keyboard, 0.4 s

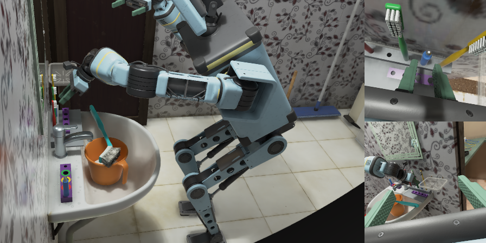R -170 699 1742, -59 7 -80, -80 2 60, 110. L -348 912 1313, -62 77 -17, -26 1 97, 27. Base. Camera 1027, 7 59 80, 99 -12 0

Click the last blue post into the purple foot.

L> a14 f16 s3
